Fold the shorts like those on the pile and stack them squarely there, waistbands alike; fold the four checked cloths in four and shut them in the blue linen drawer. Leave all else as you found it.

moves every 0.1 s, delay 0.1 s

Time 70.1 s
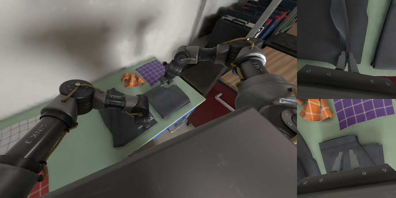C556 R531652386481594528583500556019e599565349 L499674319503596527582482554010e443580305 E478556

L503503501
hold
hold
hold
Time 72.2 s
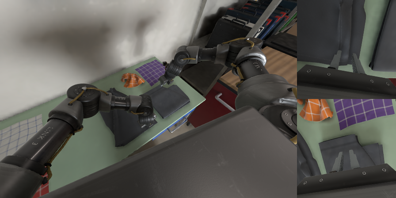C556 R531652386481594528583500556019e599565349 L503677321502596527582483554033e446583304 E478556

R500500499 L501494502
R499500497500500500504 L501489503500500500504
R499499495 L500483504
R499499494 L500481504500500500504
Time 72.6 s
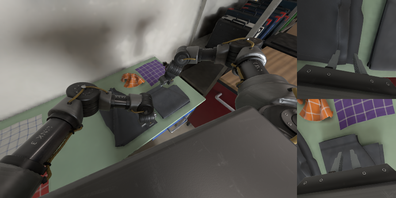C556 R531652385481594528583500556023e599565349 L503673322502596527582483554041e446581305 E478556

R499500493 L498480505
R498500491500500500504 L497482506
R497500490499500499500 L492485507501499501500
R497500488499500499503 L487489508501499503500
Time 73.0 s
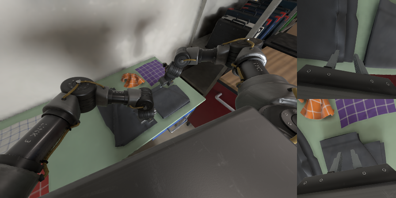C556 R530652382481594528583500556027e600565349 L502666324502596527582483554045e445577306 E478556

R495500485498500499500 L480491511501500504500
R493501481498500499500 L473491514501500504500
R491501478498500499500 L467491516501499504500
R490502475498500499505 L462491518501499504500
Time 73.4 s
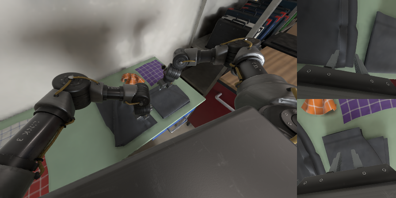C556 R528652376482595526583500556030e598565350 L494663329497596528583486554045e441573307 E478556

R489501474498500498500 L459492520502499504500
R488501473 L458493521502500504500
R488501473498500499500 L459495521502500504500e476488499
R488502473498500499505 L461496521501499504500
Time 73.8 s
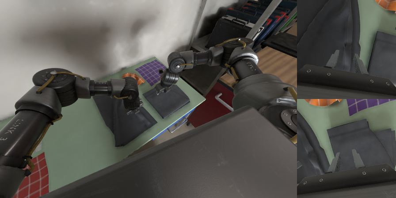C556 R524652366484596524583500556035e593566351 L478660337492595530583490555045e431569307 E478556

R487503473498500498500 L466496521501499504500
R487503474498500498500 L470497520501499504500
R486502475498500499500e476501505 L475499519501500503500
R485502475498500499500e473496506 L477499519501500503500
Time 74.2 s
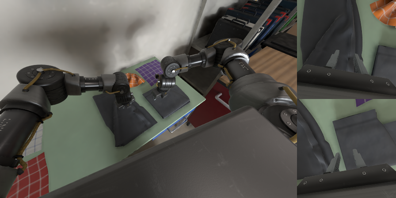C556 R519653355486597522583500556040e586568353 L465658345487594532583493556045e424565306 E478556

R484503475498499499500e471495506 L480499518501500503500
R484503475498499499503e468494505 L481499517502499503500
R483504475498500499500e465493505 L481500517
R482504475498500499500e462491504 L482500517501499502500
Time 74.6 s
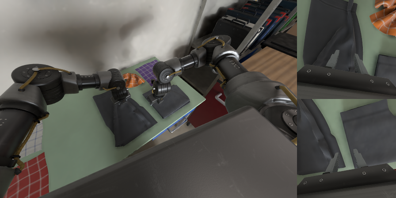C556 R513655345487597519582500557043e575566356 L457658352483593533583496556045e422564306 E478556

R482504474498500498500e461496502 L483500516501500502500
R481504474498500498500e462499501 L484499516501500503500
R480505473498500499500e459496499 L484500516501500503500
R479505474498500499503e457494497 L486500516501500503500
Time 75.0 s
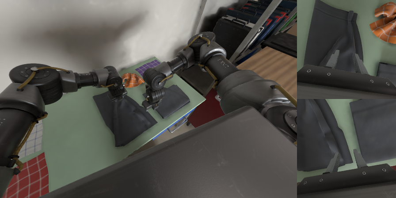C556 R506656336489598517583500556043e560564357 L450658359480592534583498556045e421563306 E478556

R479505474498500499500 L487500515501499503500
R479505475498500499500 L488499514
R487503483 L492499509501500501500
R494501493 L497499504
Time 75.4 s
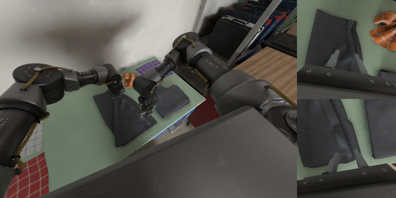C556 R497659325490598514583500556046e542564354 L445658365477591534582500557045e422564306 E478556

hold
hold
L501500500
hold
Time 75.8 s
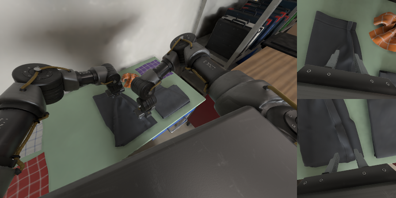C556 R497659325490598514583500556046e542565354 L445658365477591535583500556045e422564306 E478556

hold
R499504498501500500497 L506505500498500499500
R498509496502500501500 L512509500496500498500
R497514495503500501500 L517514500495500497500
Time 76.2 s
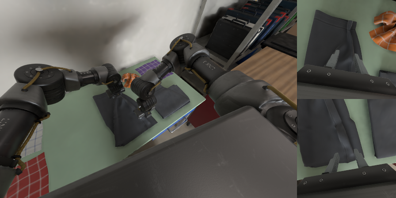C556 R497660325490598515583500556043e542565354 L446659365477592533583500556045e423564306 E478556

R497516496503500502500 L518517500494500496497
R496519496503500502500 L517520499493500495500
R496521497504500503500 L515522498493500495496
R497522497 L512522498495500497500
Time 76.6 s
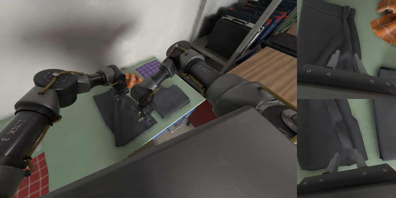C556 R495666323487597519583500556043e539571352 L453666365483595525583500557041e430569307 E478556

R498522498502500501497 L510522498497500498500
R499520499 L507520499
R499517499 L504517499
R500510500 L502511499
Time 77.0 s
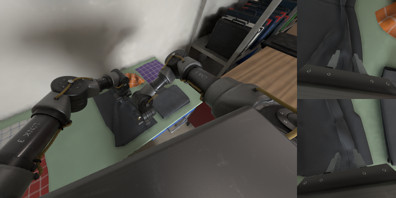C556 R494675322486597521583499556040e539579350 L456675364485597521583500556041e437576306 E478556

R500504500
hold
hold
hold
hold
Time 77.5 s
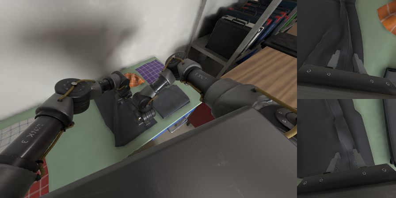C556 R494677322486597522583499556040e539581350 L457677364485596522583500556041e438578305 E478556

R500500500
L500501500
R500501500
R500502500 L500502500
hold
R500501500 L500502500
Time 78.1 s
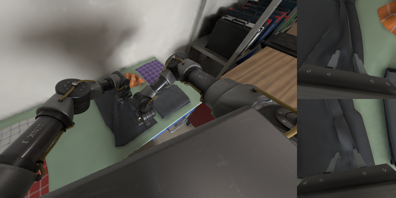C556 R494677322486597522583499556040e539582350 L457677364485596522583500556041e439579305 E478556

R500501500
R500502500 L500502499
L500501500500500500497
R500501499 L500502500
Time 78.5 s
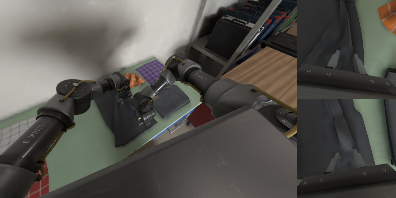C556 R494678323486597522583499556040e540582350 L457678364485596522583500556041e439579305 E478556

R500501499 L500501500
R500502500 L500502499
hold
R500501500 L500502500
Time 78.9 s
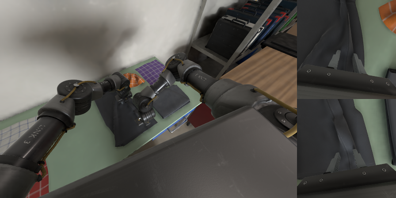C556 R494678322486597522583499556040e540583350 L457679364485597522583500556038e439580305 E478556

hold
L500501500500500500503
R500500500
hold
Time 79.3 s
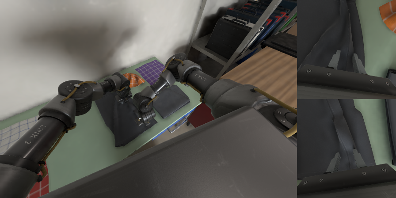C556 R494678322486597522583499556040e540583349 L457679364485596522583500556038e440580305 E478556

hold
L500500500500500500497
hold
L500500499500500500490
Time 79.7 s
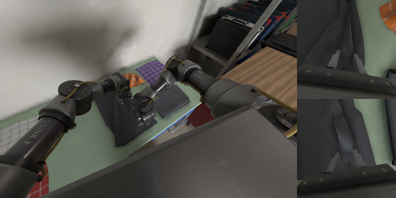C556 R494678322486597522583499556040e540583350 L457679364485596522583500556038e440580305 E478556

hold
L500499500500500500510
hold
hold
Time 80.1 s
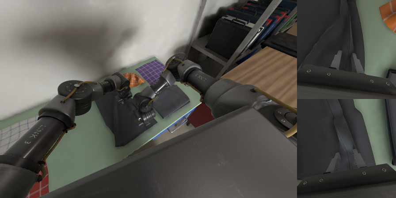C556 R494678322486597522583499556040e540583350 L457679364485596522583500556030e440580305 E478556

R500500500500500500496
R500501500 L500501500500500500495
hold
R500502500 L500502499
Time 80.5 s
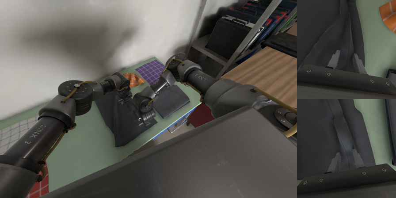C556 R494679322486597522583499556036e540583349 L457679364485596522583500556039e440580305 E478556

L500502500
R500502499 L500502500
R500501499500500500496 L500502500500500500497
R500501500
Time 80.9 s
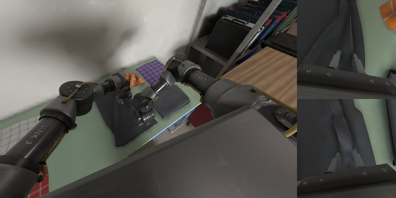C556 R494679322486597521583499556032e540583349 L457680364485596522583500556032e440581305 E478556

R500501500 L500502500
hold
R500502500 L500502500
hold
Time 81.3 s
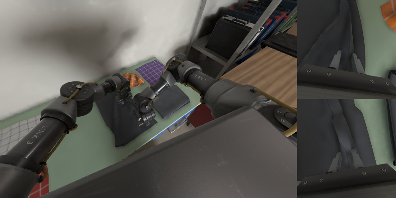C556 R494680322486597521583499556032e540584349 L457680364485597521583500556032e441581305 E478556

R500502500
hold
hold
R500501500
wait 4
L500502500
hold
R500502500 L500501500
hold
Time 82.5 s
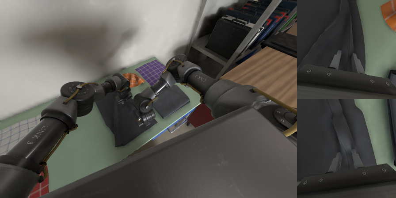C556 R494680323486597522583499556032e540584349 L457680364485596522583500556032e441581305 E478556

R500501500
hold
L500502500
hold
hold
L500501500
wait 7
L500502500
hold
hold
L500501500
hold
hold
hold
hold
L500502500
hold
hold
L500501500
hold
hold
L500502500
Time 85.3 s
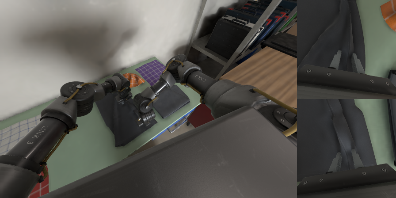C556 R494680322486597522583499556032e540584349 L457680364485596522583500556032e441581305 E478556

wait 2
L500501500
hold
R500502500500500500496 L500502500500500500495
hold
R500501500 L500501500
hold
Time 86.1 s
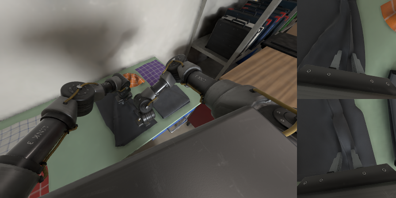C556 R494680323486597522583499556029e540584349 L457680364485596522583500556028e441581305 E478556

R500501501500500500495 L500501500500500500496
L500502500
hold
hold
